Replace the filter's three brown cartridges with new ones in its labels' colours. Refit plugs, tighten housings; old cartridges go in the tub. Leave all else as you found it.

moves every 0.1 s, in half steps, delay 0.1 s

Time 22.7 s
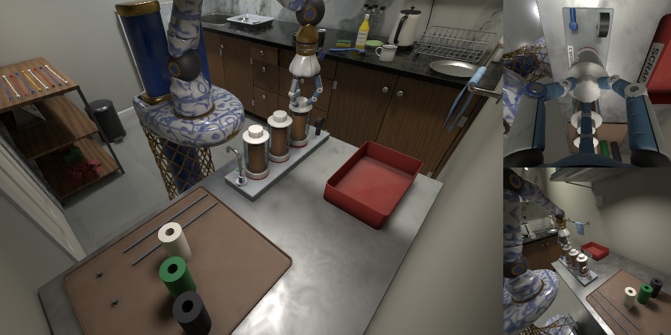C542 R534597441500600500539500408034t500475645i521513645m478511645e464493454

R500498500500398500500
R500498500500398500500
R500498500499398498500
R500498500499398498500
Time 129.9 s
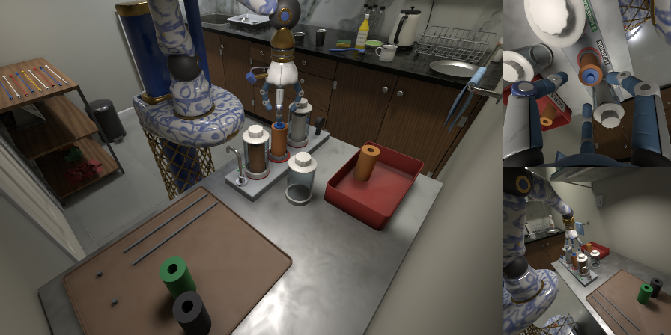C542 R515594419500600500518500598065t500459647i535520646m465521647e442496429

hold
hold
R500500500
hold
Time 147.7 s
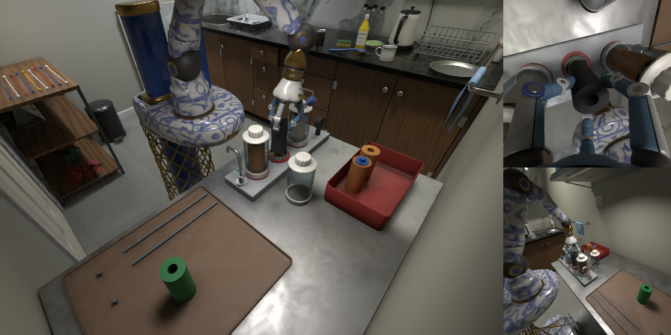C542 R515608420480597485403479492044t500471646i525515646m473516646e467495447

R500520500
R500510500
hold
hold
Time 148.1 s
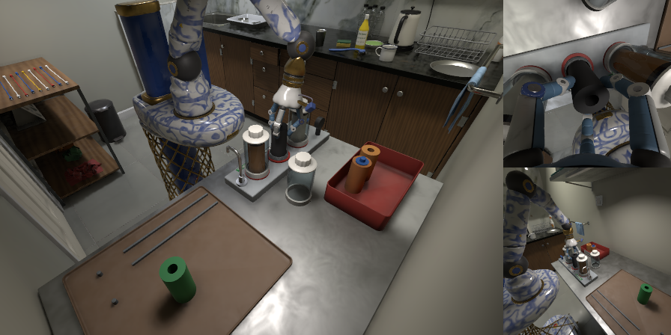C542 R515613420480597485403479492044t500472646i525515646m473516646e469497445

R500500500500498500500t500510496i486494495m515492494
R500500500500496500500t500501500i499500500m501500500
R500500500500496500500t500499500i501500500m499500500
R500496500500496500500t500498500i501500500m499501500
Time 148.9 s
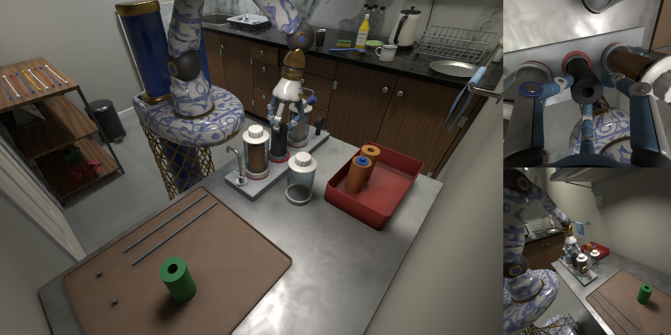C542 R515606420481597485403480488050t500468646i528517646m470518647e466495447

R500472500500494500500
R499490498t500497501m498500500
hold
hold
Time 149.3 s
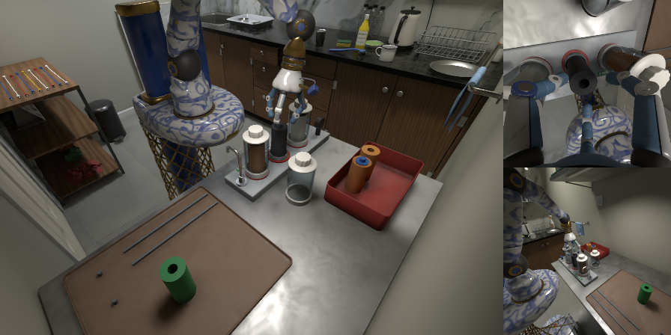C542 R515601420482597484403479485065t500460646i535520646m465521646e463493450

R508480497502494499500t500503500i498499500m502499500
R518462490503484498500t500509500i493496501m507496500
R532460480504476495500t500513500i490494501m511494500
R549468468504470495500t500513500i490494500m511494500
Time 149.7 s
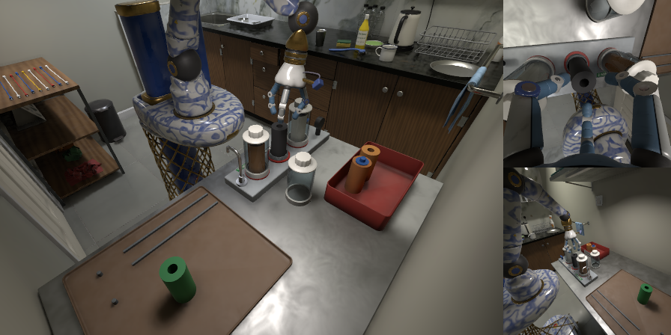C542 R518596419484598484405481477057t500465647i532519647m468519647e461492450

R561478462505468497500t500513500i489494500m511494500
R569486459507466495500t500512500i489493500m511494500
R570494456507464495500t500506500i490494500m510494500e533528453
R571498455507464495500t500505500i495497500m505497500
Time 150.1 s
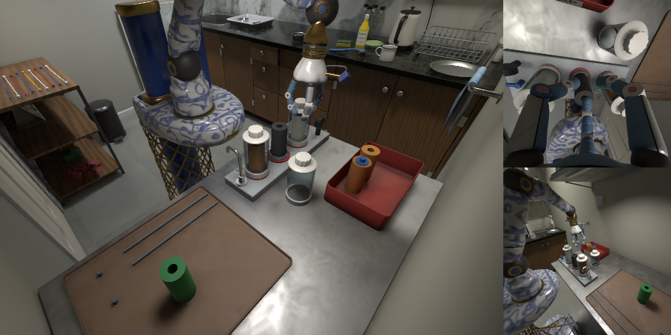C542 R532592410491599486413485453027t500480647i520511647m481511647e466495445

R571500455507464495500t500504499i496498499m503498499
R572504457507464495500t500510496i489494495m510494495
R571508458507464495500t500501500i498499500m501499500
R571510455507464495500
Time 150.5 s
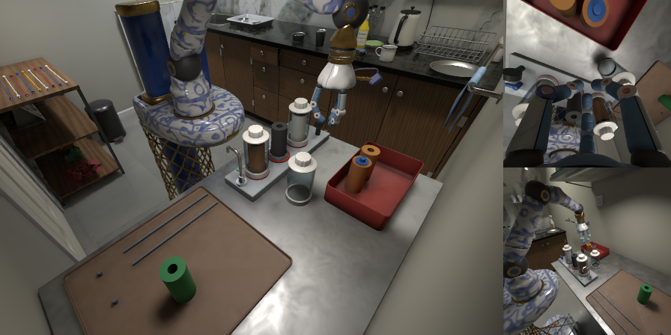C542 R548592401496599490429490430010t500487645i511507645m488507645e475504434

R571514455508464497500
R569520459508464497500m498501501
R566532461508464497500t500499500
R556540466506466498500
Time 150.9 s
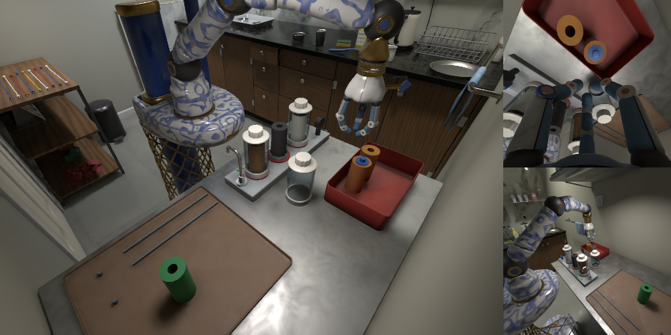C542 R564596392500600496451496413016t500484647i514508647m486508647e487519424

R537542476504472499500
R519538489503478500500
R508520497502476499500
R502506499499470498500
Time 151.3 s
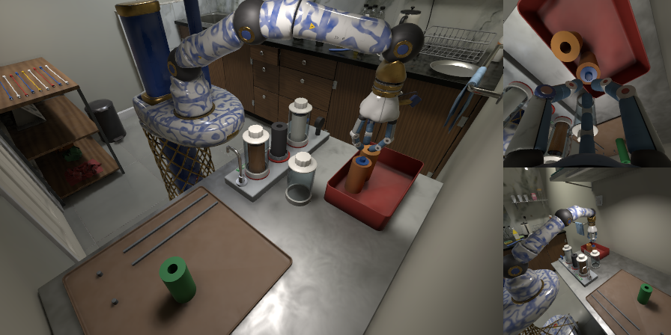C542 R571605388499600500470500404016t500484647i514508647m486508647e497534420

R497500500499454498500
R498498501500442500500
R500498500500436500500e495506489
R500500500500440500500
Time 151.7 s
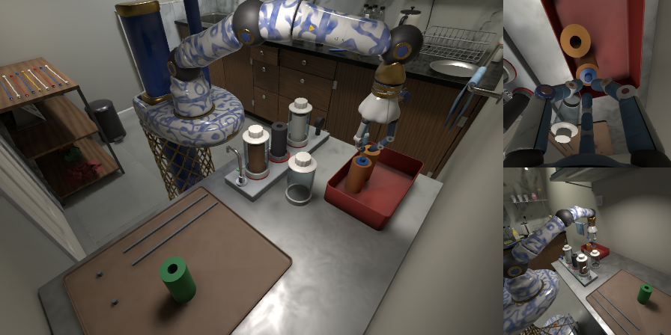C542 R571605387500600500501500400016t500484647i514508647m486508647e496534419

R499500498500464500500
R500500500500488500500
hold
hold
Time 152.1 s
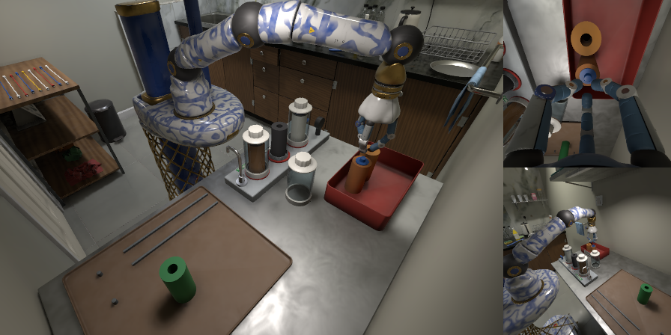C542 R571605387500600500530500405016t500484647i514508647m486508647e496535417

hold
R502514499
R500528497
R500534497
R499532498
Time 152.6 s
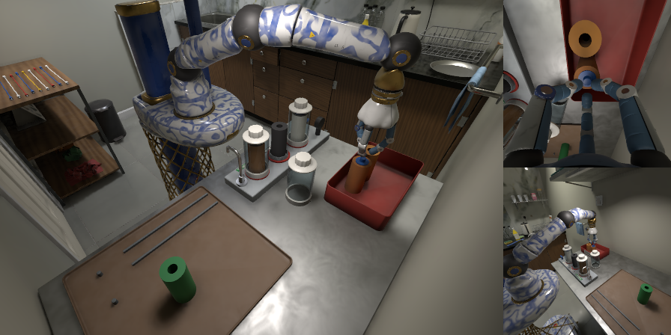C542 R571609387500600500530500405016t500484647i514508647m486508647e496536417

R500528500
R500522500
R500512500
hold
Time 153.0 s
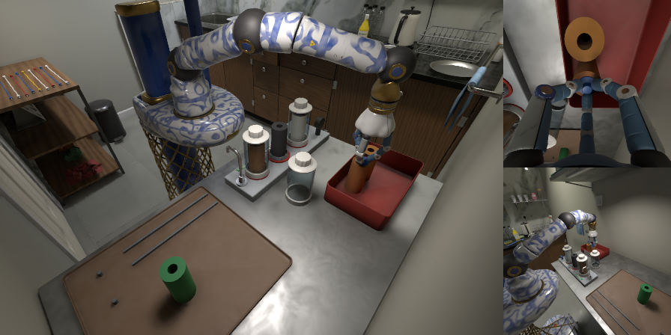C542 R571615387500600500530500405016t500484647i514508647m486508647e496538416

hold
Rt500505500i496497500m504498500
hold
Rt500505500i496498500m505498500
Rt500503498i496498497m504498497
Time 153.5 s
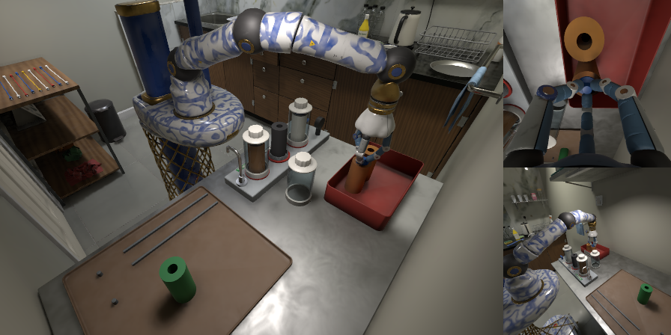C542 R571614387500600500530500405013t500486647i512507647m487507647e496538416

Rt500508495i489494493m510494493
Rt500512492i484491489m516491489
R500490500500498500500t500512493i484491490
R499472498500494500500
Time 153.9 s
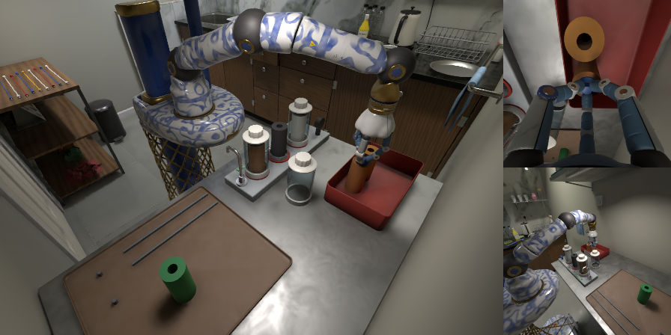C542 R571615387500600500530500405010t500487646i511506646m488507646e496538416

R500462500499486498500m515491491
R498462501500476500500
R493464505500468500500
R489466508500464500500
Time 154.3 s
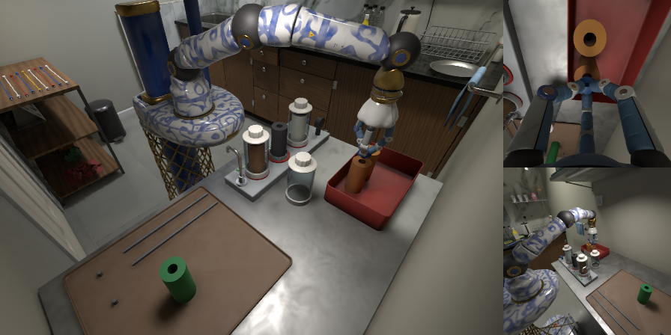C542 R571608387500600500540500408010t500487646i511506646m488507646e496536417

R481468511500464500500
R476474514500464500500
R473478517500464500500e467468491
R473480517500464500500
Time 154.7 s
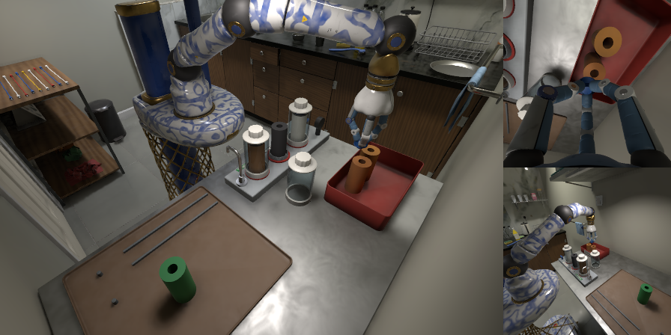C542 R567600390500600499567499425010t500487646i511506646m488507646e490529417

R471482515501464502500
R469484519501464502500
R468486520500464500500
R467488518500464500500
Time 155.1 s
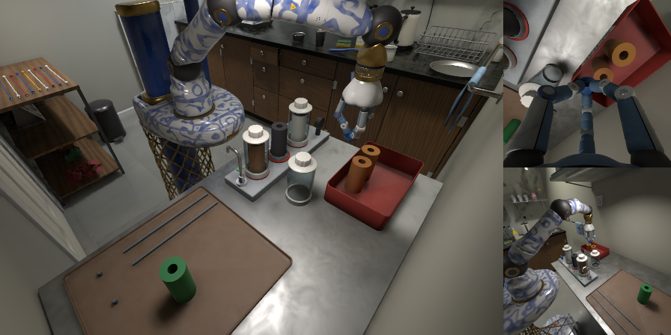C542 R560597394500600500585500447010t500487646i511506646m488507646e483522416

R468488517501464502500
R469490519501464502500
R469492519500464500500
R469490519500464500500
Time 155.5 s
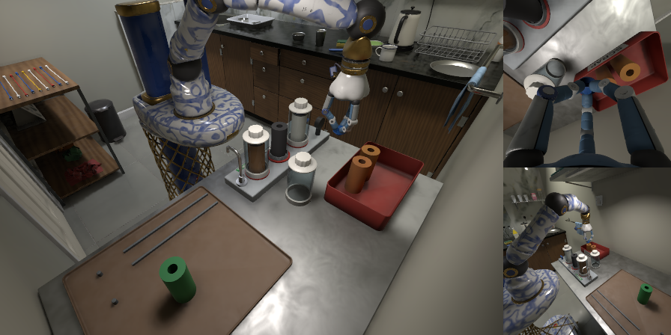C542 R553594398500600500596500473010t500487646i511506646m488507646e476516416

R468492520501464502500e468484496
R467494518501464502500
R468492517500464500500
R468492520500464500500
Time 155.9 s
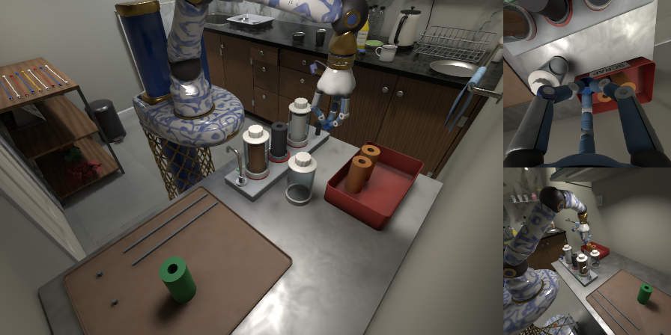C542 R546593402500600500600500500010t500487646i511506646m488507646e468511416

R468494520501464502500
R467496518501464502500
R467496518501464502500
R468496520501464502500
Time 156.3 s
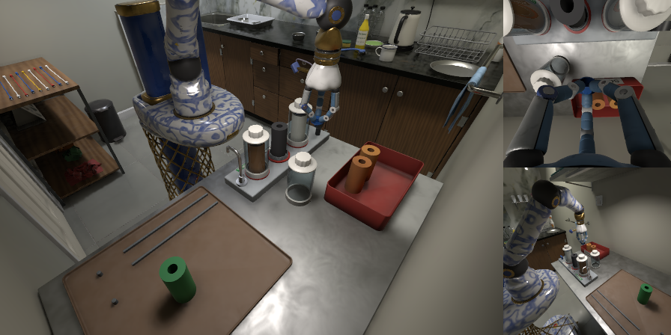C542 R540592406500600500597500525010t500487646i511506646m488507646e461507417

R469496519500464500500
R467496518500464500500
R467498518501466502500e468492500
R468498520501466502500e470494499
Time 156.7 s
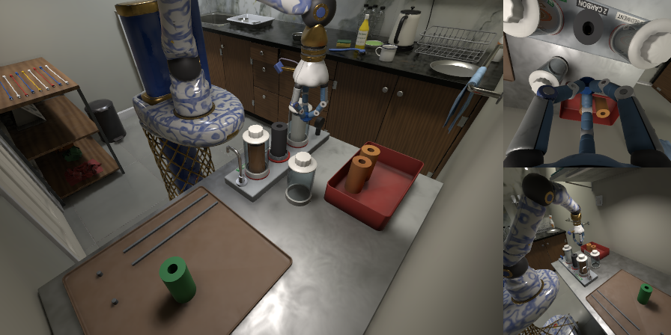C542 R531591411500600500584500554010t500487646i511506646m488507646e454504419

R467500518500464500500e470492502
R468502520500464500500e469492505
R468504520501464502500
R468504520501464502500
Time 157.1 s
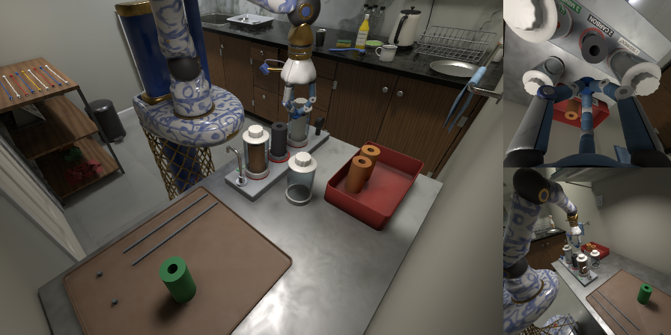C542 R524591415501600500567500575010t500487646i511506646m488507646e448502420

R468508517501464502500
R468512517500464500500
R473518517500464500500
R476524514501464502500
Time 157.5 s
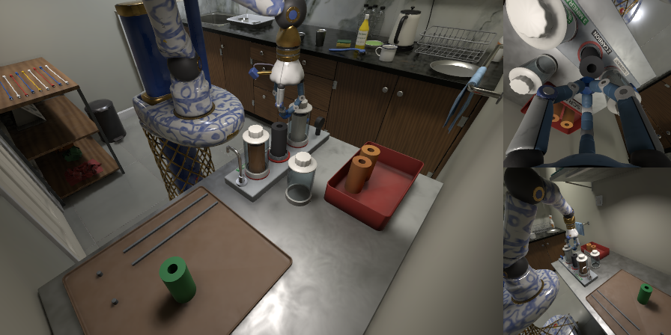C542 R517593419500600500543500590010t500487646i511506646m488507646e441501420

R484524509501470502500
R492520503500478500500
R497512502500486500500
R498506501
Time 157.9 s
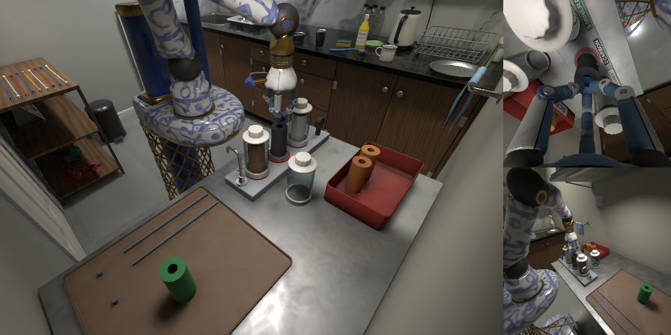C542 R515598421500600500525500597010t500487646i511506646m488507646e439503417

R500502500500498500500
hold
hold
R500500500
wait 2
R502508499
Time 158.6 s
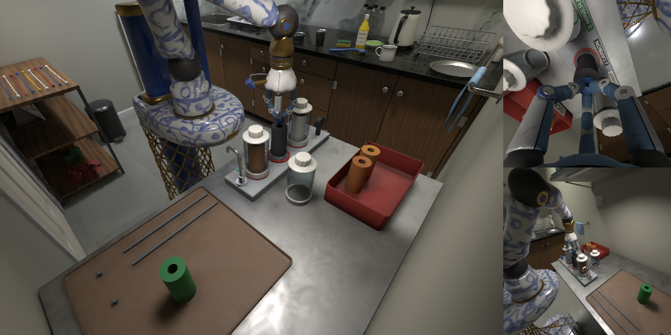C542 R514598421500600500522500598010t500487646i511506646m488507646e439503417

R503516500
R502518499
R500516500
R500514500
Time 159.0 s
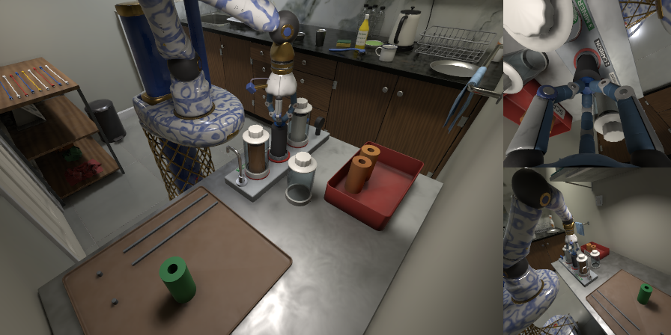C542 R515602421500600500522500598010t500487646i511506646m488507646e441504416

R500514500
R500508500
hold
hold
R499502498500502500500t500506498i492495496m508495496
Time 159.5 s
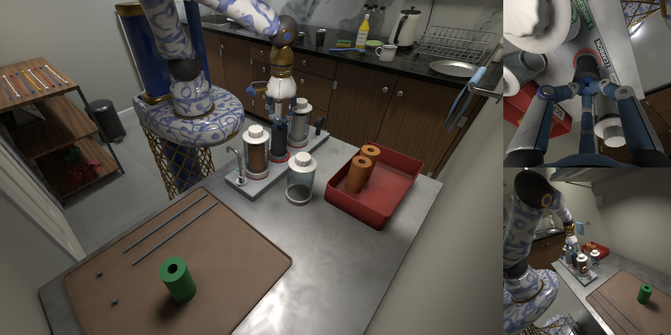C542 R515604421500600500522500598010t500487646i511506646m488507646e442505415

R499502498500504500500t500501500i499500500m501500500
R500502500500504500500t500499500i501500500m499500500
R500500500t500498500i501501500m499501500e499504496
R500482497500494500500t500498500i502501500m498501500
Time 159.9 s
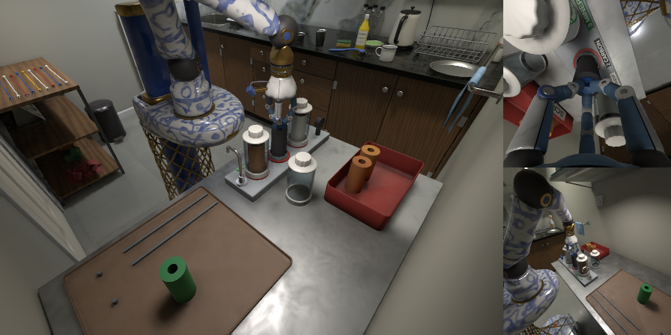C542 R515604421500600500524500597012t500487646i512507646m487507646e442505415

R501462492500482500500t500497500i502502500m498501500
R505452479500476500500t500491500i509505500m492504500
R511452463501476502500t500486500i513508500m488507500
R519460443501474502500t500483500i516509500m485509500
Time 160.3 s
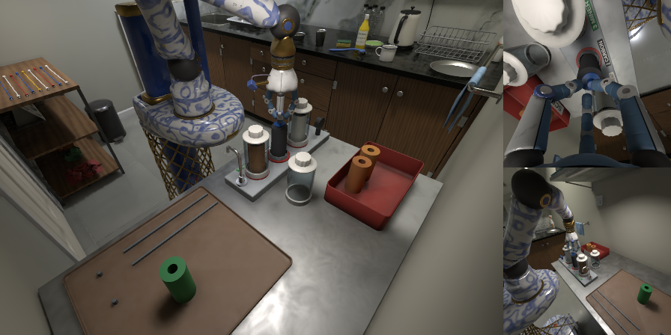C542 R515597418500600500513500599019t500482646i515509646m484509646e439505414

R523472428500472500500t500487500
R525484417500468500500
R526492411499468498500
R528500410499468498500
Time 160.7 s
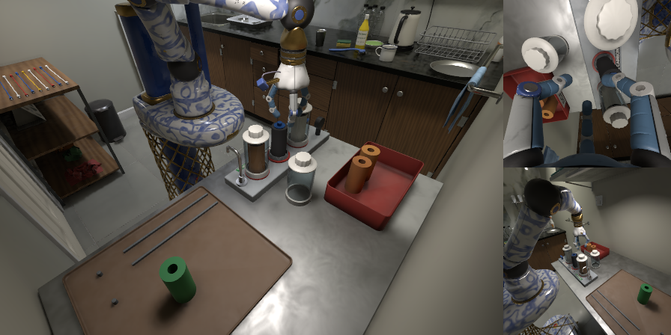C542 R520590403500600501491499600053t500465646i530517646m471517646e440511407

R525510414497468500500
R523526428497470500500e525548463
R518536446497474500500
R512538465499480498500
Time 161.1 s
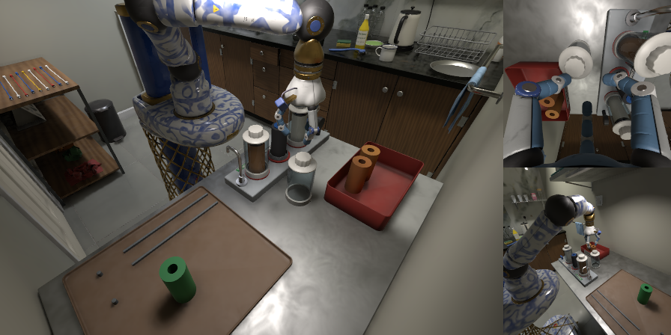C542 R526593385500600501468499595055t500464646i531518646m470518646e446522399

R506534484499486498500
R501522494
hold
hold
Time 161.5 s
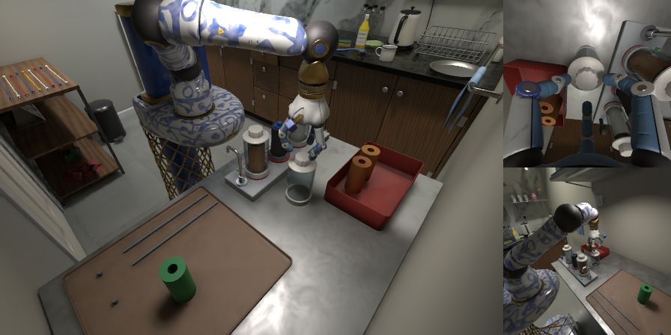C542 R527600380500600501457499590055t500464646i531518646m470518646e448527395

R500500500
hold
hold
R501500502500498500500
hold
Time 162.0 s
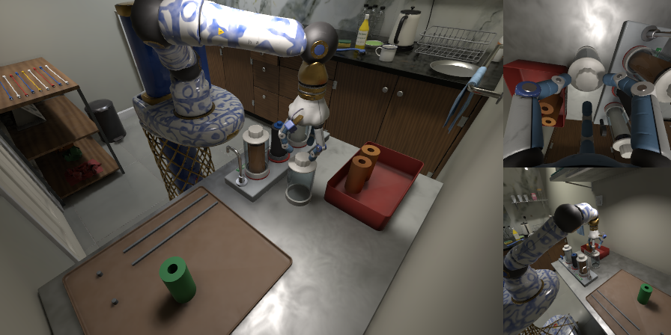C542 R527600380500600500457500590055t500464646i531518646m470518646e447527395

hold
R499518498
R500534497
R502536499
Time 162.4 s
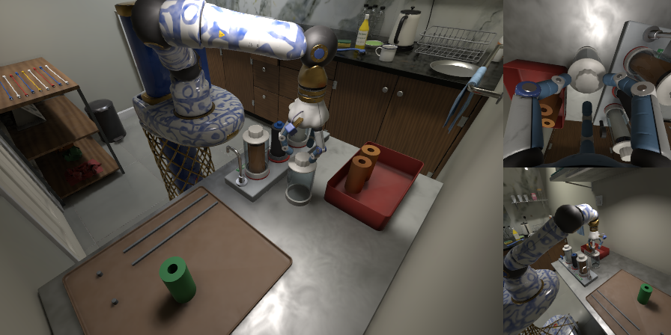C542 R527603380500600500457500590055t500464646i531518646m470518646e448528395

R500528500
hold
hold
R500500500
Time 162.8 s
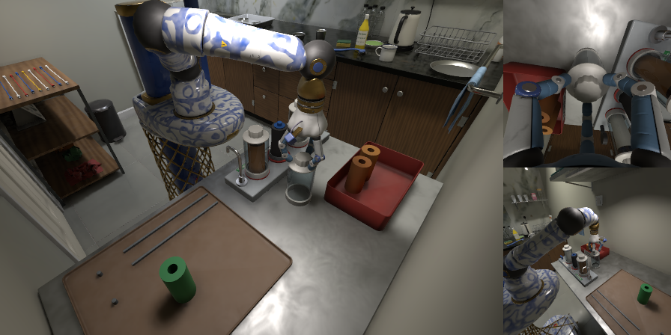C542 R527608380500600500457500590055t500464646i531518646m470518646e448530394

hold
Rt500502500i498499500m502499500
Rt500508500i493496500m507496500
Rt500511500i490494500m510494500
Rt500511500i490494500m510494500
Rt500507498i491495497m509495497
Rt500515493i480489489m520488489
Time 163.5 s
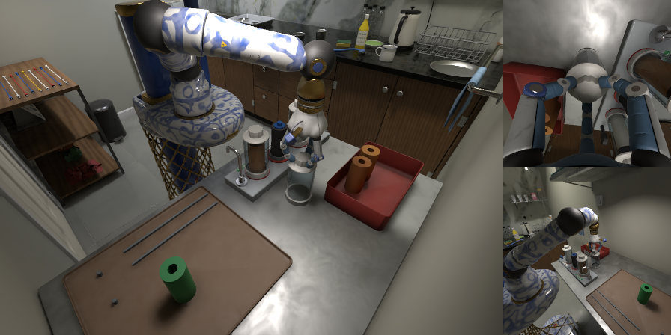C542 R527608380500600500457500590038t500474647i523513647m476514647e448530394

Rt500524487i470483479m531482479
Rt500524487i470483480
R500494500t500521490i473485484m528485483
R500474500500498500500t500518491i476487486m525486485
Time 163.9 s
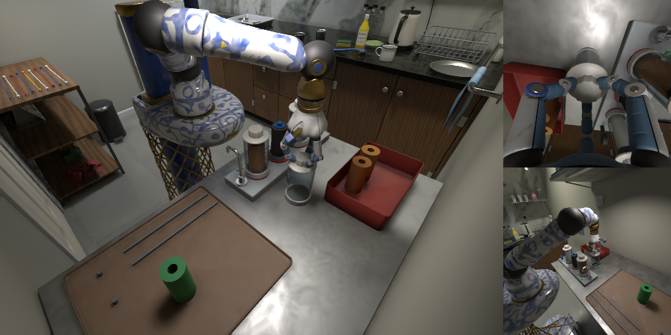C542 R527608380500600500457500590034t500475645i522512645m478512646e448530394

R498450501500492500500e496486508
R498420504500480500500e495480513
R499400508500468500500t500522489i472485483m529484482e495472518
R495394518500464500500t500525487i469483480m532482479e495468521
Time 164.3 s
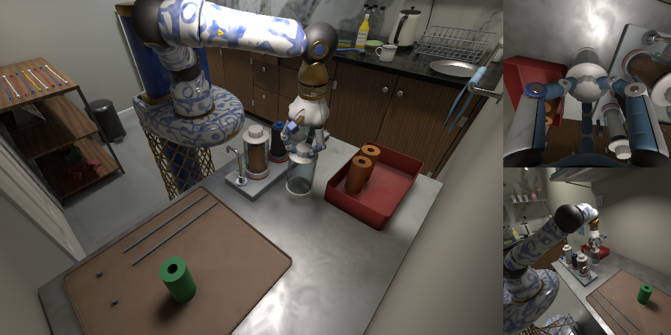C542 R527597380500600500450500586035t500475645i522512645m478512646e447527396

R492396527500464500500t500527485i466481476m535481475e493468522
R487408538498466501500
R484420547501468502500
R480432563501468502500
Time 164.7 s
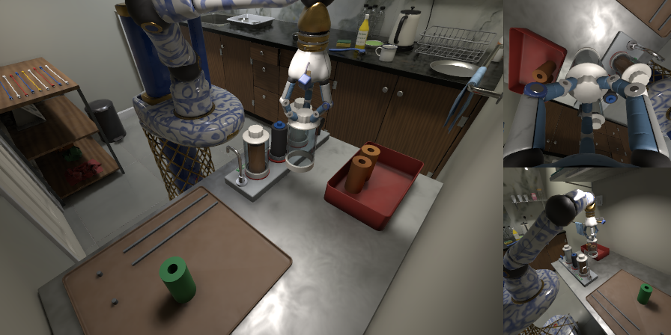C542 R526575386501600500429501570034t500476645i522512645m478513646e445519401

R475442573501468502500
R472454585501466502500
R470464594501464502500e473482517
R470478594501466502500
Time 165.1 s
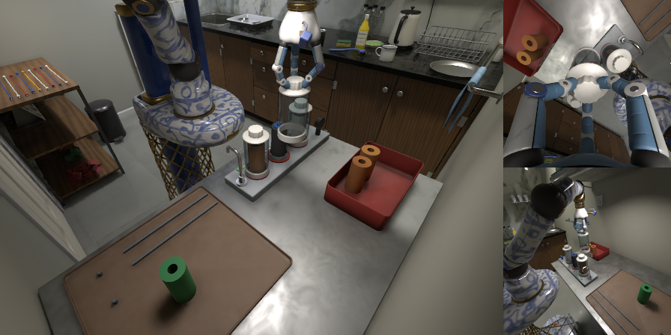C542 R520562402500600500413500550034t500476645i522512645m478513646e440512406

R473492584503470500500
R481510557503476500500
R489524530501484502500
R496520512
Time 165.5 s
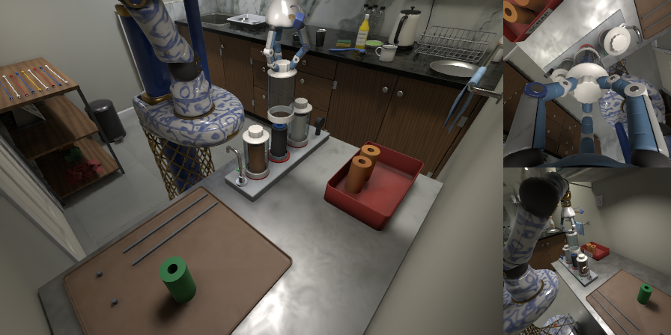C542 R515559419500600499404500528034t500476645i522512645m478513646e435511408

R500506503502498499500
R500500500
R500500500
Rt500526486i466482476m534479475
